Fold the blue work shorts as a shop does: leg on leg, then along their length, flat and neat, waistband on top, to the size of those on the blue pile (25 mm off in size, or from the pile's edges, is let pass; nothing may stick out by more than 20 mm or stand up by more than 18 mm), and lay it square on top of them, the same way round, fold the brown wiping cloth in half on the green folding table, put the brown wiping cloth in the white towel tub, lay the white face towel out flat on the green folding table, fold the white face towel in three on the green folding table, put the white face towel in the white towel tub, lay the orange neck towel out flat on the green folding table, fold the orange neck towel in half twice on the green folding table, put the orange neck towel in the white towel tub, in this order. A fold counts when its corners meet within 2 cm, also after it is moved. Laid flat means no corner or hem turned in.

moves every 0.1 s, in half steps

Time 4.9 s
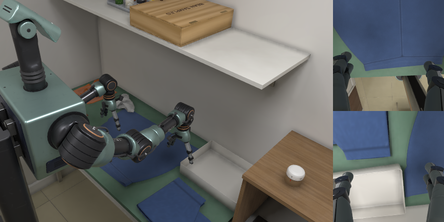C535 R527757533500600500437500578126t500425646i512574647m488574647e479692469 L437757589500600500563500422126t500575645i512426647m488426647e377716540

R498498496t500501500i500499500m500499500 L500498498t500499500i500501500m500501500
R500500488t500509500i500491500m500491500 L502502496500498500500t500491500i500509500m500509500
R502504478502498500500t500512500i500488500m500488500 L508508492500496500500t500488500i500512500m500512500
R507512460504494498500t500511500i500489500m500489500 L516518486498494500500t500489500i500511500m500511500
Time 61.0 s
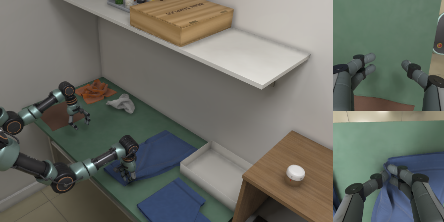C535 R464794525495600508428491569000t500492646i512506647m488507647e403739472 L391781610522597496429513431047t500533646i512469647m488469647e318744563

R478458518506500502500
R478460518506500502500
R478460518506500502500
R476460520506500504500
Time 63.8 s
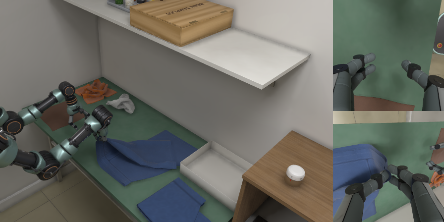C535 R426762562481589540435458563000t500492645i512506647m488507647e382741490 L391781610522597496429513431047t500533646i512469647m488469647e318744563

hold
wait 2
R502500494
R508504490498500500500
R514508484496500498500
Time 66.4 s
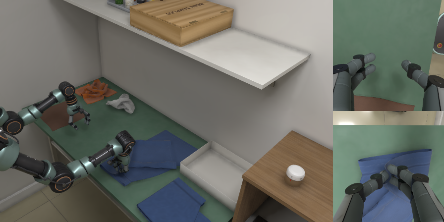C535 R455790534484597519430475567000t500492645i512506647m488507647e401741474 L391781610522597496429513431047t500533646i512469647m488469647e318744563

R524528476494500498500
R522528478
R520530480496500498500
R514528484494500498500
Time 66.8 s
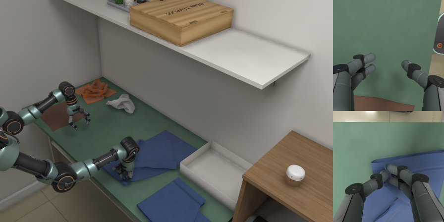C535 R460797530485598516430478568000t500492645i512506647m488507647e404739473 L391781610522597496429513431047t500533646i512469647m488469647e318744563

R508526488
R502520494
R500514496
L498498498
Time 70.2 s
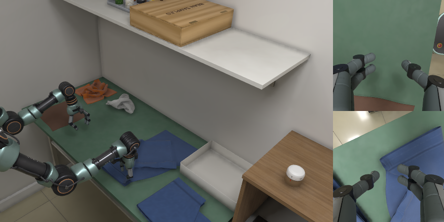C535 R463785525490598516463481591032t500475646i512524646m488524647e405739469 L391781610522597496429513431047t500533646i512469647m488469647e318744563

R494492498498526502500
R494492498498524502500
R496496496498518500500
R496498498498510500500
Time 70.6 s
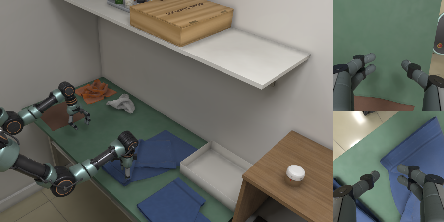C535 R462785525491598516478483596032t500475646i512524646m488524647e404740468 L391781610522597496429513431047t500533646i512469647m488469647e318744563

R498498498500504500500
hold
R498498498
R498498500500500500500
R496498500500502500500t500496500i500504500m500504500 Lt500496500i500504500m500504500
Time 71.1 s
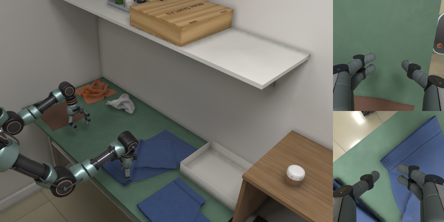C535 R462785525491598516479483596032t500475646i512524646m488524647e404740468 L391781610522597496429513431047t500533646i512469647m488469647e318744563

R496498504500504500500 L502500496t500492498i500506499m500506499
R492500510500510502500m500503500 L508502494t500497500i500503500m500503500
R490500520502516504500 L514504490500502498500t500491498i500507499m500507499
R486502526502522504500 L518504488500504498500t500501500i500499500m500500501
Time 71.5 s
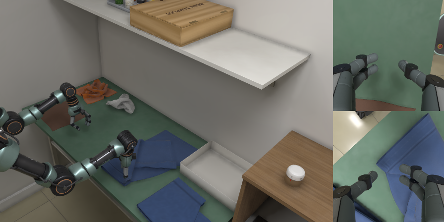C535 R461785528491598517488482598039t500471646i512528646m488528647e403740470 L393782608522597496429513431034t500525645i512475646m488475646e320744562

R483502530502526504500 L524506484500504498500t500502500i500499500
R481504534502528506500 L526508484500502498500
R481504534502530506500 L526508484498502496500m500498500
R479504536502532504500 L526508482498504496500
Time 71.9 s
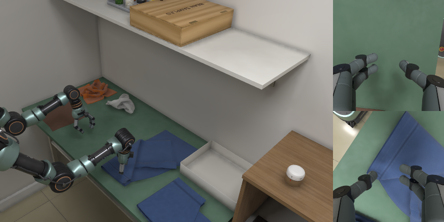C535 R457786536491597521511480597039t500471646i512528646m488528647e401740474 L400784605524597494427514433039t500528645i512473646m488473647e323743560

R479504536502532504500 L526508482500504498500
R479504536502530506500 L526508482500504498500
R481504536502530506500 L528508483500504496500
R481504536502530506500 L528508483
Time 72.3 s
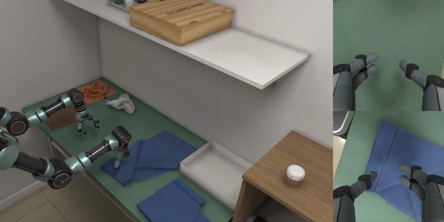C535 R453788544492597524534480592039t500471646i512528646m488528647e397741478 L406786601526596493426515435039t500529645i512473646m488472647e327741558

R481504536502530506500 L526508482498502498500
R479504536504532506500 L526508484498504498500
R479502536504532504500 L526508484500504496500
R479504536502530504500 L526508482500504496500
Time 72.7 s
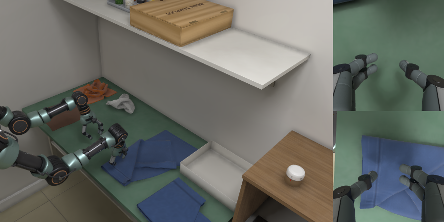C535 R450789551494596527553480582039t500471646i512528646m488528647e394740482 L412788598527596492424516437039t500529645i512473646m488472647e330739557

R481504534502530506500 L526506482
R481504534502530506500 L526506482500504498500
R481502532502528504500 L524508484
R483502528502524504500 L520506486500502498500
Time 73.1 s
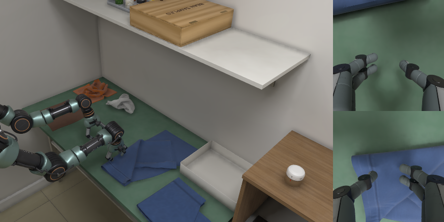C535 R446790560496596529572482567039t500471646i512528646m488528647e391740487 L418790595528596491423517439039t500529645i512473646m488472647e334736557

R486502522502518504500 L516502490500502498500
R492500514502512502500 L510502492498502498500
R496498506500506500500
hold
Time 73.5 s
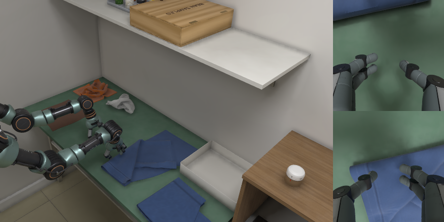C535 R445791563497595530578483561039t500471646i512528646m488528647e389739489 L420791593529595490422517439039t500529645i512473646m488472647e335735557

hold
hold
B499497501
B497489504
B493476508
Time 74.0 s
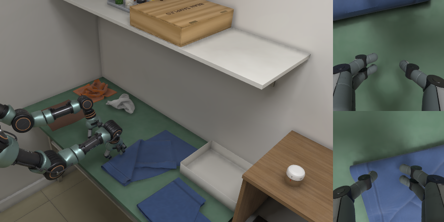C535 R445791562497595530577483561039t500471646i512528646m488528647e390739487 L420791593529595490423517439039t500529645i512473646m488472647e336735555

L500496492502500500500 B489464513
B487454516
B485446519
B484442521
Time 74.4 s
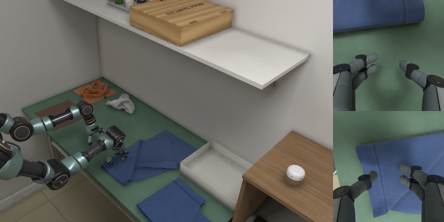C535 R449791550496595530574483565039t500471646i512528646m488528647e398739473 L423791579530595492426517435039t500529645i512473646m488472647e340735538

B483440522
B484441521
B485444520
B487452518
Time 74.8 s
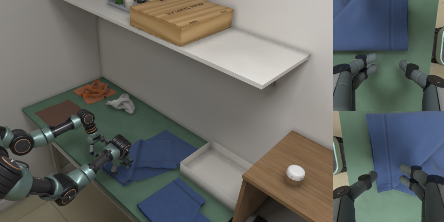C535 R456791534494595530570483570039t500471646i512528646m488528647e410739455 L429791562530595494430517431039t500529645i512473646m488472647e348735516

B488459515
B491469511
B495482507
hold
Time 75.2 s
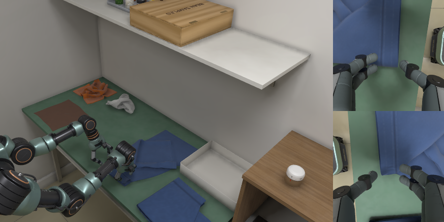C535 R461791526493595530567483572039t500471646i512528646m488528647e417739445 L432791552530595495433518428039t500529645i512473646m488472647e353735504

hold
hold
hold
hold
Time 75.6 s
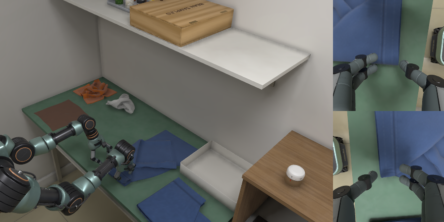C535 R460791527493595529567483572039t500471646i512528646m488528647e417739446 L431791554530595495433517428039t500529645i512473646m488472647e353735504

hold
hold
hold
hold
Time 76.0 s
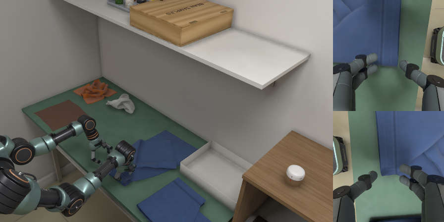C535 R460791526493595529567483572039t500471646i512528646m488528647e417739445 L432791553530595495433517428039t500529645i512473646m488472647e353735504

hold
R498502500 L498502498
R498506500 L498506498
R498512502500498498500 L498512498502498502500
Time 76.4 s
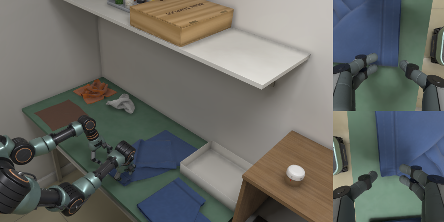C535 R460792527493595529567483572039t500471646i512528646m488528647e417739445 L431792553530595495433517428039t500529645i512473646m488472647e353735504

R498516504498498498500 L498516498
R496520504498498498500 L500520498502496502500
R498522504498498496500 L500524498502496502500
R498526502 L500524496502496502500
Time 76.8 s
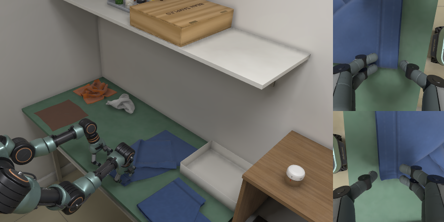C535 R460797528494596528566483574039t500471646i512528646m488528647e417738447 L432797553528596497434517427039t500529645i512473646m488472647e353735504

R498524500498500496500 L498522498502498502500
R498520500 L498520498504498502500
R498518500 L498518498
R500514498498500498500 L498516496
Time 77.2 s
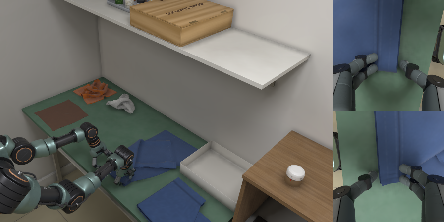C535 R460802528496596527565483574039t500471646i512528646m488528647e417737447 L432802553527596499435518426039t500529645i512473646m488472647e354735504

R500508498 L498508500
R498504498 L498506500500500502500
L498502500
Lt500500501m500501500
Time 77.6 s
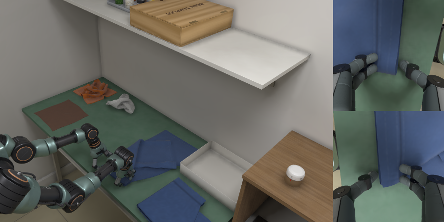C535 R460803528496597526565483574039t500471645i512528646m488528647e417737448 L432803553526596499435517426040t500529645i512473646m488472647e354734505

hold
Rt500504500i500496500m500496500 Lt500497501i500504500m500504500
R500500500t500505500m500495500 L498502500t500495500m500505500
R502500502i500496500 L500502502502500498500t500495500i500504500m500505500
R502500504502500498500t500505500i500496500m500495500 L502504504t500494500i500504500m500505500
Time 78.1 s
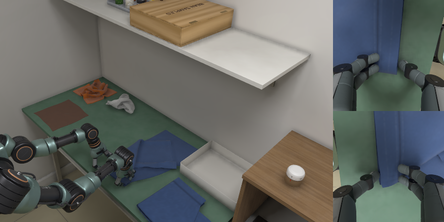C535 R460803529496597526565483574032t500476645i512524646m488525647e418736448 L432803553526596500435517426033t500526646i512476646m488476647e354734505

R502500504t500505500i500496500m500495500 L502502504t500495500i500504500m500505500
Rt500505500i500496500m500495500 L502504504t500494500i500504500m500505500
R502500502t500505500i500496500m500495500 L502504504502500498500t500494500i500504501m500506500
R504500504502500500500t500505500i500496500m500494500 L502502504t500494500i500504501m500506500
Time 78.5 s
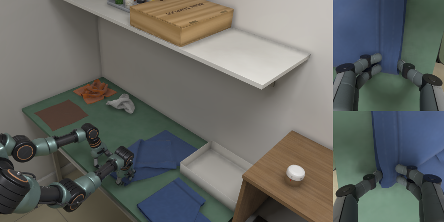C535 R461803529497596527565481574024t500480646i512521646m488522647e418736448 L433803554527596500435518426026t500522646i512480646m488480647e355733506

R502500504t500505500i500496500m500494500 L502502504502500498500t500494500i500505500m500506500
R502500502t500505500i500496500m500494500 L502502504t500494500i500506500m500506500
R502502502500500498500t500506500i500496501m500494500 L502502504t500494500i500506500m500506500
R502502502t500506499i500496500m500494499 L502502504502500498500t500494499i500506499m500507499
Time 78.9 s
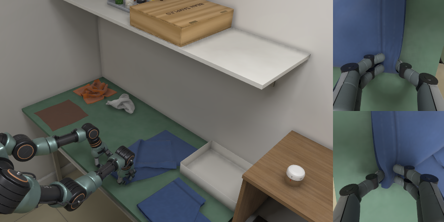C535 R462803530498596528565480573015t500484646i512516647m488516647e418736449 L434803555528596501435519426013t500516646i512486647m488486647e355732507

R502502502t500507499i500495500m500494500 L502502504t500493499i500506499m500507499
R502502502500500500500t500507499i500494500m500494500 L502504502502500500500t500493499i500506499m500507499
R502502502502500500500t500502499m500494500 L500504504i500505500
R502504502i500494499m500493499 Lt500499500i500504500m500504499
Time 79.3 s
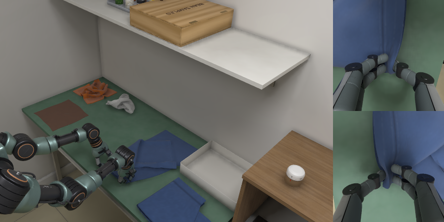C535 R462803531499596529565479573009t500487647i512512648m488513648e419735449 L434803556528596502435521427003t500511646i512492647m488490647e356731507

Ri500493499m500493499 L498504500i500505500m500502499
Ri500493499m500498499 Li500506500
Rt500503499i500493499 Lt500500499i500506499
Rt500503499i500493499 Lt500494498i500505498m500506498
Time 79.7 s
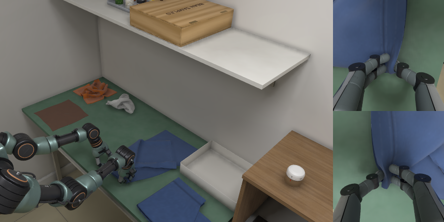C535 R463803531499596529565479573008t500484647i512509648m488511647e419735449 L434803556528596502435521427003t500512646i512495648m488490647e356731507

Rt500508497i500494497m500495498 L498504500500500500500t500482491i500514492m500515493
Rt500519491i500485492m500486494 Lt500471484i500521487m500523488
Rt500530483i500477487m500478489 L496504500t500469481i500524485m500525486
Rt500531481i500475486m500475488 Li500524486m500524487
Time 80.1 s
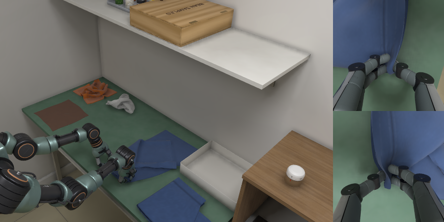C535 R463803532499596529565478573003t500488645i512507647m488510646e419735449 L435803556529596502435521427000t500510645i512495647m488491646e356731507

Rm500476488 Lt500471482
Rt500529483
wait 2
R496498494 L496496500
R496490494 L496488500
R498478494498500502500 L496476500498500500500
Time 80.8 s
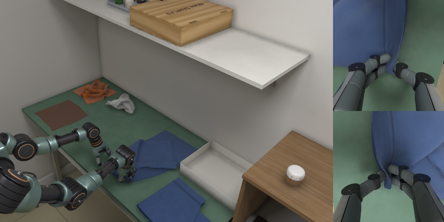C535 R463802532498596529565479573003t500489644i512507647m488509646e419735449 L435802556528596502435521427000t500510645i512495647m488492646e356732507

R498466496498500504500 L496466498496500500500
R500456494 L494456498496500502500
R500452494496498502500 L496452498
R498452496496498504500 L496452500498500502500
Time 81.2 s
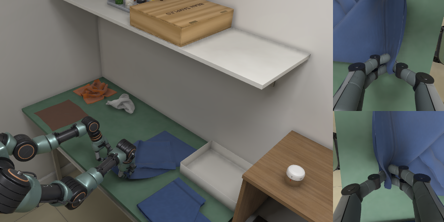C535 R463793531496596527565482574002t500489644i512507647m488509646e419735449 L434793556528596499435518426000t500510645i512495647m488492646e356732506

R500450498498500504500 L496452500496500502500
R502450496496500504500 L498450502496500502500
R502450496 L498450500496500504500
R502448496496500502500 L496450500
